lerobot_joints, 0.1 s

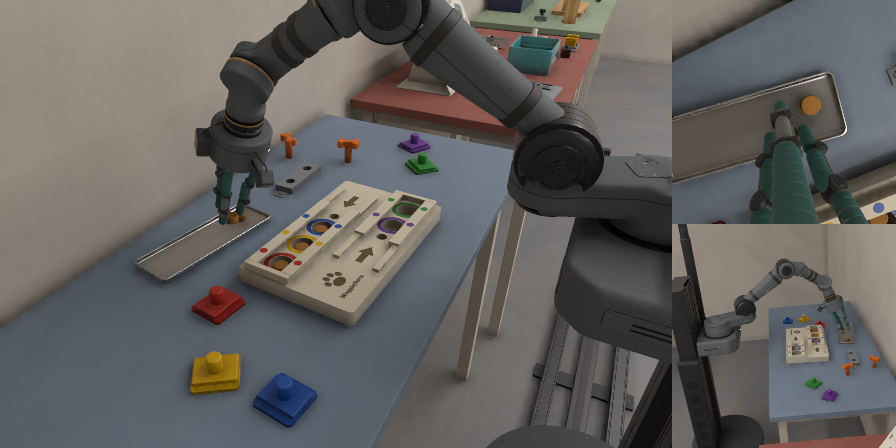R joints -23 13 46 80 -25 41 -7, 741 118 51, 35 -8 -93, 27 -95 18, 31. Torso joints 685. Base. Camera 161 763 555, 40 -74 -54, -88 -47 0
{"j1.pos": -23.4, "j2.pos": 13.0, "j3.pos": 46.1, "j4.pos": 80.1, "j5.pos": -24.9, "j6.pos": 41.0, "j7.pos": -7.4, "grip.pos": 24, "t1.pos": 685.4, "forward.pos": 0.0, "left.pos": 0.0, "turn_left.pos": 0.0}

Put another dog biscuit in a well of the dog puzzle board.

{"j1.pos": -23.8, "j2.pos": 15.3, "j3.pos": 36.2, "j4.pos": 94.2, "j5.pos": -23.0, "j6.pos": 35.4, "j7.pos": -8.8, "grip.pos": 22, "t1.pos": 685.3, "forward.pos": 0.0, "left.pos": -0.2, "turn_left.pos": 0.0}
